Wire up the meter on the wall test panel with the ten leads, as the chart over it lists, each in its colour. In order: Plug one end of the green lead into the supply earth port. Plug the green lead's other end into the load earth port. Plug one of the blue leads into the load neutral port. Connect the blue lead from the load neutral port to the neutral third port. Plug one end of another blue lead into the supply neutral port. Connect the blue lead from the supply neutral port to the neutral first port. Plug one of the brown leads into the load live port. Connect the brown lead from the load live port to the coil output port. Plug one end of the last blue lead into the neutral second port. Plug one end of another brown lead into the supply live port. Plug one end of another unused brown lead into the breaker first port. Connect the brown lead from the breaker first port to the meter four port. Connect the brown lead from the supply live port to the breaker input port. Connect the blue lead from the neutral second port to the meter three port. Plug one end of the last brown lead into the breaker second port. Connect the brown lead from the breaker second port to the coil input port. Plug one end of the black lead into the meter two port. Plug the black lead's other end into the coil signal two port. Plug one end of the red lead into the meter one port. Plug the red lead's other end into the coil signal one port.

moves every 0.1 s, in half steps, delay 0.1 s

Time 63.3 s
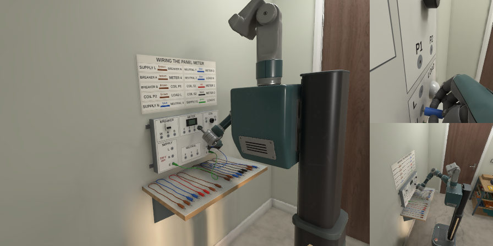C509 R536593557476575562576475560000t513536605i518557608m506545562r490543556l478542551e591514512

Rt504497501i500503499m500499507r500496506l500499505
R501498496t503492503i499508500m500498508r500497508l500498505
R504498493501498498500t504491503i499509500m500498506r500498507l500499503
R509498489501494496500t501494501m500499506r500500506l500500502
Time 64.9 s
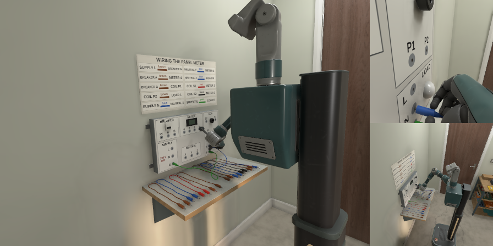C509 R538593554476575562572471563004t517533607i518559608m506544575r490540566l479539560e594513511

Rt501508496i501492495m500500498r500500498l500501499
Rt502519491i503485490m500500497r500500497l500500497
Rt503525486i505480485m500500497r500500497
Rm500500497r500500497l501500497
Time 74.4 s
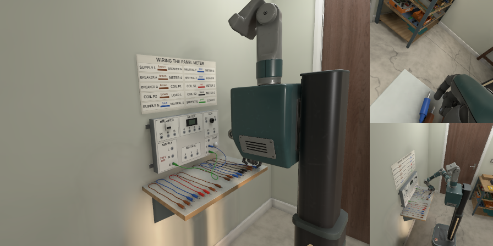C509 R595618527502600502570500429036t515512611i515582612m507544574r490540566l479539560e627521504

R502514497
R504512501
R505508503
R512508510t501500501
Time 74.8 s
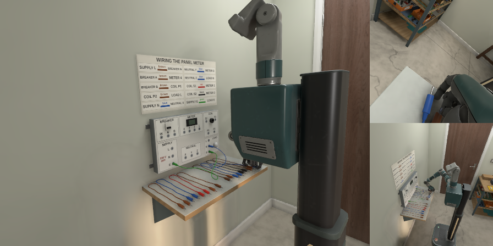C509 R595620527502600502569500428036t515512611i515582612m507544574r490540566l479539560e625522505

R518506519
R522506524t502499502
R524506525t503498502i501499501
R522506524t504498502
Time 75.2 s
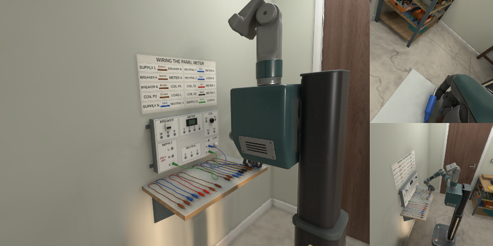C509 R597620530502600502570500428035t513513611i515582612m507544574r490540566l479539560e625523505

R521504523t504502497i501496496
R513492513t505508496i502492496
R503478502501502498500t504512496i500497499
R497468493506510499500t502511498i499503502
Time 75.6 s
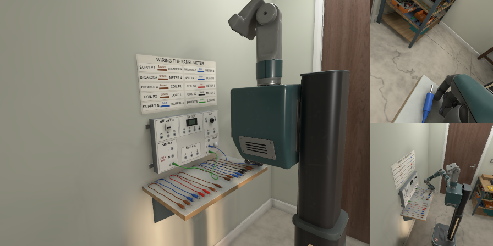C509 R601620535502600502570500428030t515516609i516577609m507544574r490540566l479539560e625523505

R498470492509520497500t500504499i500496498
R501478496513532492500t500504498i502486494m500500498r500500498l500501498
R504486498515544488500t500498500i501498498m500500501r499500500l501500500
R507490497516550487500t500498500i500499500r500500501
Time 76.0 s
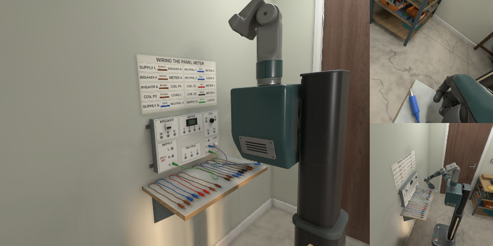C509 R601614535506600508559503419017t517525606i517571607m507544573r490540566l478539559e629521503

R509490497514550485500t500500501i500498502r500500501l500500501e504496498
R512492496510550485500t500502500i500495500e496496502
R514494497507550483500t500502499i500498499
R511498502503550481500t501512496i502490495m500500497r500500498l500500498
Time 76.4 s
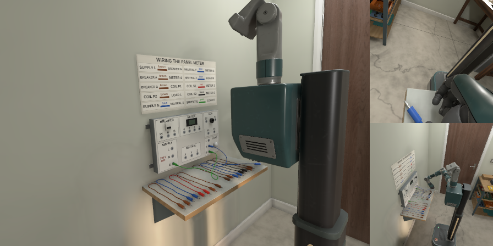C509 R604612535521597514525508404015t517525607i517568608m507544575r490540566l479539560e630520503

R504500508499550480500t500501500i500499500m499500500r500500499l501500500
R496502517493548478500t500502500i500497500m500500499l501500500
R490502522488544478500t500495502i499504503m500500501r500500501
R489504517485538478500
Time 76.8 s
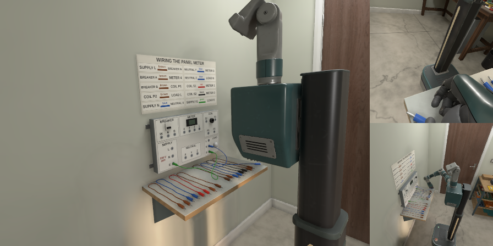C509 R606612537539592502489506401009t517530605i518564606m506543574r490540565l479539559e623523506

R495504508485532483500t500498501
R499502502491518492500i500501500
R501498498498506496500
hold
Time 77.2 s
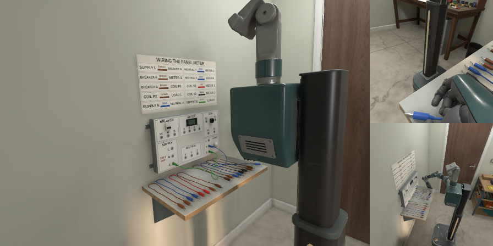C509 R604613540548586483467500406012t517528607i517566608m506543574r490540566l479539559e611530508

R501498496
R501500496t500501500
R505508492502494501500i500499500
R509516487502490501500
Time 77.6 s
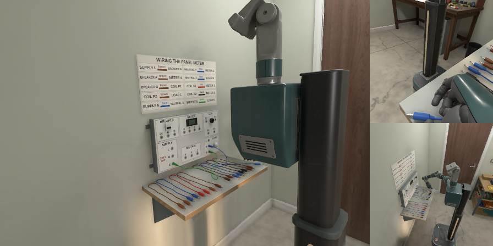C509 R604613539549586483467500406012t517528607i517566608m506543574r490540566l479539559e610530508

R511522483500490500500
R512524486500492500500
R505522492500494500500
R501520496
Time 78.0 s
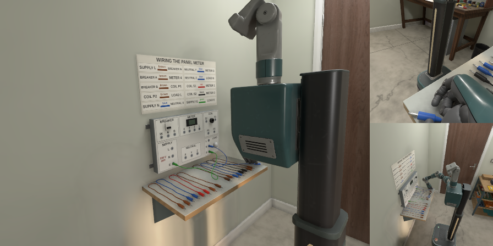C509 R607618537550586486473500404011t517528607i517566608m506543574r490540566l479539559e612532508

R499516494
R501512496t500502500i500497500
R499506497t500504500i500495500
R501506496
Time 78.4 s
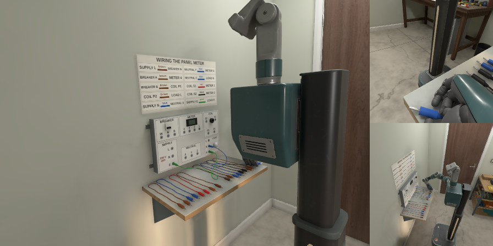C509 R607621537550586487474500403011t518529606i518565608m506543574r490540566l479539559e610534508

Rt499504500i500495500
R502506497i500496500
Ri500496500
R501506496t499502501i500496501
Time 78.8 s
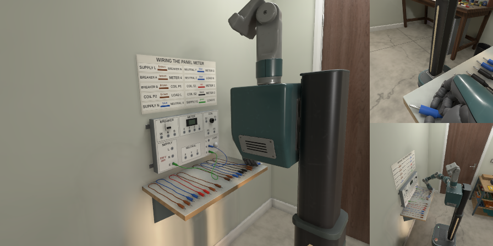C509 R607621537550586487474500403004t518532606i518560607m506543574r490540566l479539559e610534508

Rt499501500i500499500
R501504496t500508497i501493497m500500498r500500498l500500499
R502502497t501515492i503487492m500500497r500500497l500500497
Rt501518491i503484491m500500497r500500497
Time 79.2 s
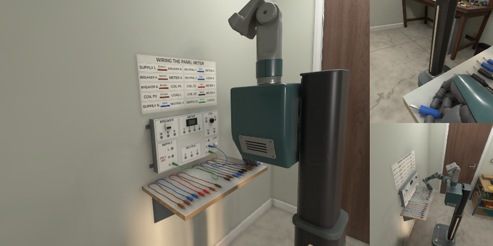C509 R607621537549586487474500403002t519533606i519558607m506543573r490540566l479539559e610534508

Rt501517491m500500497r500500497l501500497
Rm500500497r500500497
Rt501517491i503485491m500500497r500500497l501501498
Rm500500497r500500497l500500498
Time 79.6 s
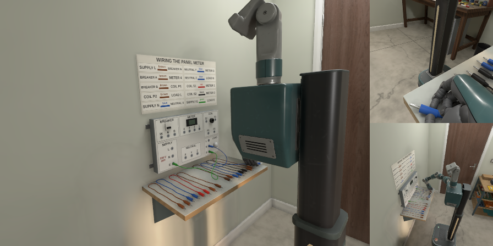C509 R607622537550586487474500403000t519535605i519557606m507544569r490540561l479539555e610534508

hold
R501498496t502520488i504482489m500500497r500501497l500500498
R501490496t502522486i504480487m500500497l500501498
R499480494
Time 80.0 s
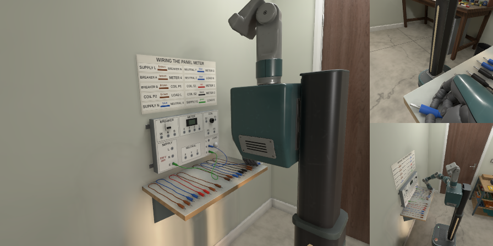C509 R607621537550586487474500403000t518535605i519557606m507544566r490540558l479540553e610534508

R500470493504498501500t502519489i504482489m500501498r499501499l500501499
R500464493506494502500t502515492i503486492m500501498r499501498l500501499
R500462493512486503500t501511495i502489495
R496462492519478508500m500501499r500501499l500501499
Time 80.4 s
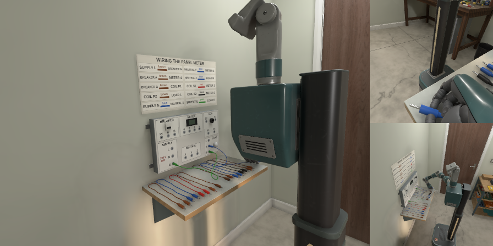C509 R607616537549586490476502403000t518536606i519557607m507544563r490542556l478541551e615529508

R489460488524470511500r500502500e556450484
R483458486526462512500t501512493i500488493
R474458485523458513500
R468458484520456513500t502511494i499489494m500500501e549488477
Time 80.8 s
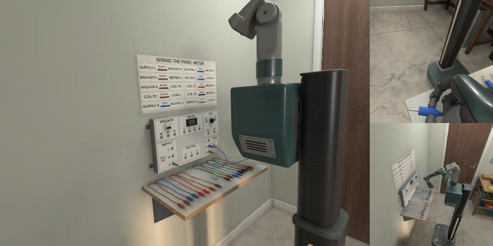C509 R605608536542589515498518402001t517535606i522557608m507545562r490543556l478542550e628518504

R460460481517454514500e543494478
R454462479516452513500t503511494
R445464478511450512500
R439466477509450511500
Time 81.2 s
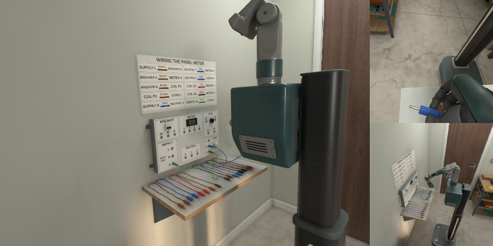C509 R596600533523589539529532410001t518535606i518557608m507545563r490543556l478542550e636516499

R434470476506450509500t502514492i503487492
R432474477504450508500t501513494i502488493
R426480478504450505500t501515492i503486491
R423484478505450503500t501514492
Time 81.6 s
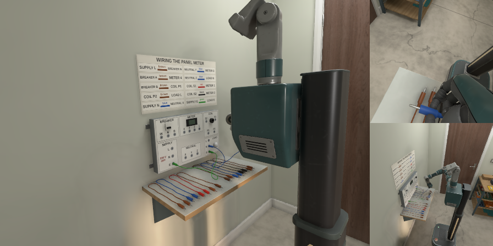C509 R581593529500588547558539428001t518535606i521557608m507545563r490543556l478542550e635514500

R421488479503450502500t503511494i497490494e451486523
R419492481503450499500
R417496484504448498500
R418502487504448498500
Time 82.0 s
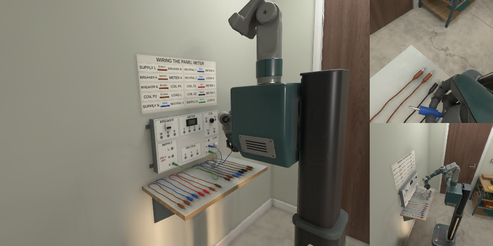C509 R563591525481587546580541456001t518535606i520557608m507545563r490543556l478542550e624512505

R421506489507450497500
R423510493508450498500
R425512498509450497500
R428516503509450497500e446498510
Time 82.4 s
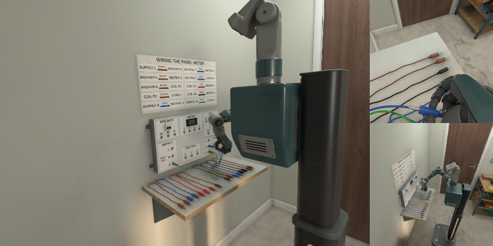C509 R544592523466586539591540491001t518535606i520557608m507545563r490543556l478542550e611512509

R434518509511452498500e452498507
R441518514512454500500t502513493i501488493
R449520516512456500500t502515492i501486492
R457522517510460499500t502518490i502484490
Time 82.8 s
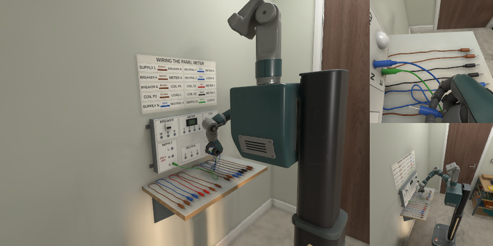C509 R529596526455584531589537527001t518535606i520557608m507545563r490543556l478542550e600512511

R468518520509466501500t503520488i503482488
R475514517508472503500t503522486i503481486
R484510513506480502500t504521487
R489506509503486502500t503516490i503485490m500500499r500500499
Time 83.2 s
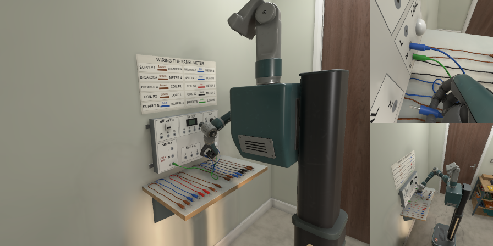C509 R521600530448582523578535552000t517536606i519557608m507545563r490543556l478542550e597514511

Rt503512494i502489494
R498500499502498501500t502511494
R499500497
hold
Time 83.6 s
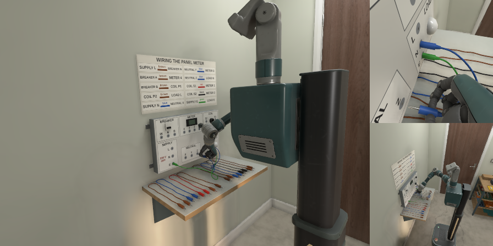C509 R520601531446581521574535558001t518535606i523556608m507545562r490543555l478542550e597514511

hold
hold
R499502502500506500500
R497506505500510500500
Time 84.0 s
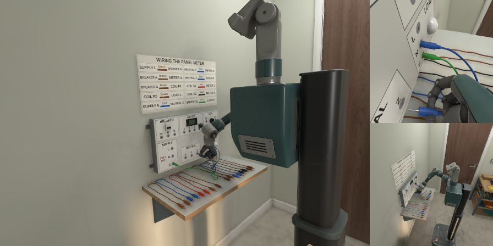C509 R520602531445581521574535558001t517535606i524556608m507545562r490543555l478542550e597514511

R496508507502510501500
R496506507502510501500
R498502503
Rt504512494m500500501r500500501l500500501
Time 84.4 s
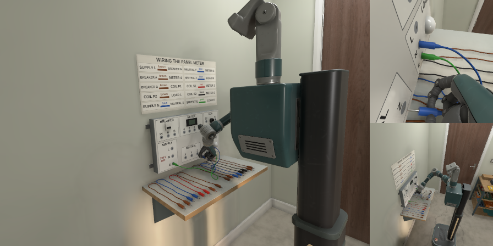C509 R519603533447581525578535552001t517535606i524556608m507545562r490543555l478542550e595516512

hold
hold
hold
R498498499
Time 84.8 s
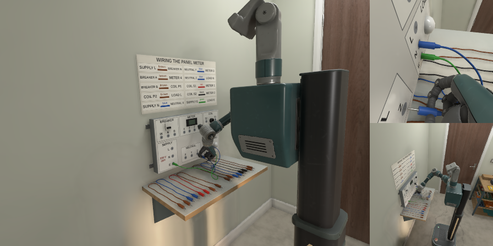C509 R519603533447581526578535552001t518535606i524556608m507545563r490543556l478542551e595516512

R496498499
R494498501
R494498501
R496492499
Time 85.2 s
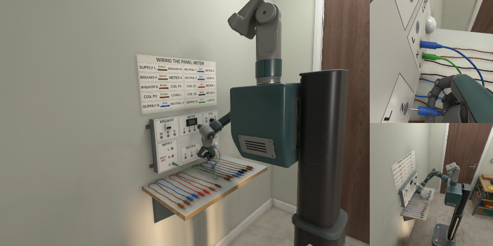C509 R518603534447581526578535552001t518535606i524556608m507545563r490543556l478542551e594516512

R496486499
R496482499502500501500
R493482500503498502500t504514492i498486491
R494488498503498502500t501517490i498485490
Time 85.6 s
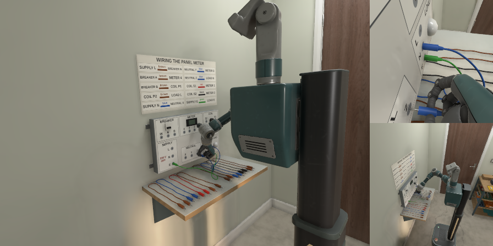C509 R517601534447581526578535552001t518535606i524556608m507545563r490543556l478542551e594515512

Rt501519488i500483488
Rt502521487i503481487
Rt502517490i503484490m500500499r500500499l501500499
R501498498502500501500t502513493i502488493
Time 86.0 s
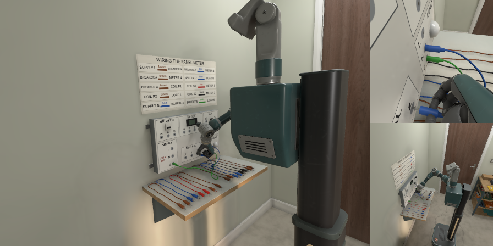C509 R517600535446580526577535553001t517535606i519557608m507545563r490543556l478542551e594515512

R496498502508498505500t502512494i502489494
R492498509513494509500e500502500
R488496511511494509500t502514492i502486492m500500501l500500501
R487496508507498507500t503517490i504484490
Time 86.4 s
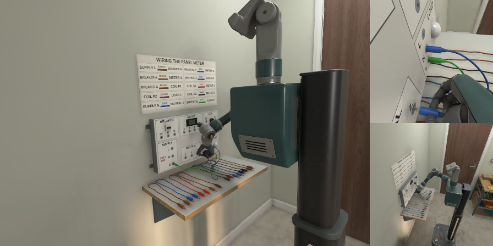C509 R516600536443577529575535556001t517535606i518557608m507545562r490543555l478542550e595515512

R487496508505500503500t503519489i504482489
R485494509t504521487i505481487
R482494512t505523485i505479485
R480494516t505523484i505478484
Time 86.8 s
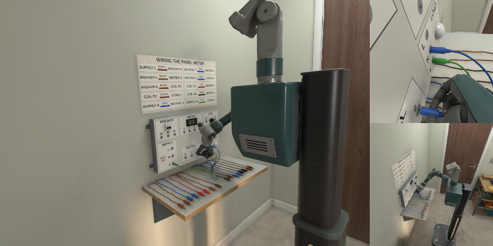C509 R515600537440574531574535558000t516536606i518557608m507545563r490543555l478542551e594515511

R482494512
R480494516t505523485
R478494519
R476494522
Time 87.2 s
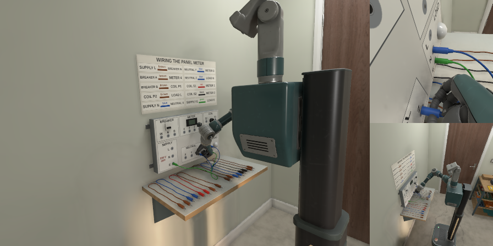C509 R514600538441574531574535558000t515536605i518557608m507545563r490543555l478542551e593516511

hold
R481496518
R492498509
R503498499
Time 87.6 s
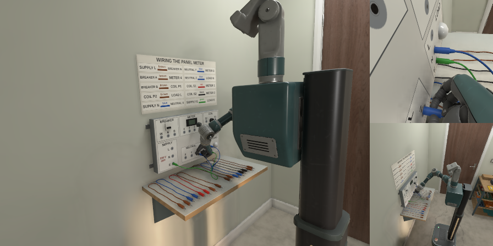C509 R513600538441574531574535557000t513537604i518558608m507545563r490543555l478542551e592516511

R502500497502498501500
hold
hold
Rt506522486
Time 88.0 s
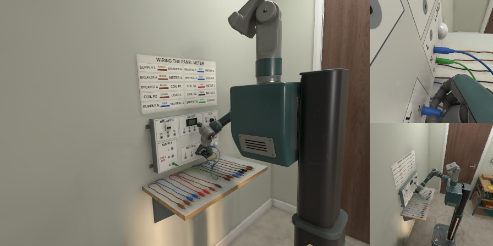C509 R514600538440573531573535558000t514537605i518557608m507545563r490543555l478542551e594516512

Rt505516491i503484489m500499503r500499502l500499501
Rt504503498i501497496m500498507r500498506l501498505
Rt503493501i499507499m500500508r500497507l501497506
Rt502492502i498508500m500500509r500498508l501498506
Rt502492502i498508501m499500508r500499506
